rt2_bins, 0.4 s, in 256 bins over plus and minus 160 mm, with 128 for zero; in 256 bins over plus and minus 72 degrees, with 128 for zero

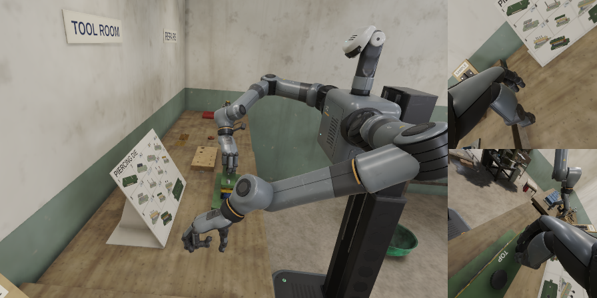R 489 2 148, 1 1 -100, -30 95 0, 19, tips 17 27 123, 25 62 125, 6 63 124, -13 42 56. L 520 420 113, 0 0 -100, -100 -4 0, 65, tips 17 -6 123, 27 -87 125, 6 -87 125, -13 -40 66. Base. Camera 451 976 633, 7 -92 -38, -99 -10 6

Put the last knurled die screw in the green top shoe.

0 128 128 123 128 128 128 244 128 128 128 128 128 128 128 128 128 128 128 128 128 128 128 128 128 128 82 128 128 128 128 128 128 128 128 128 128 128 128 128 128 128
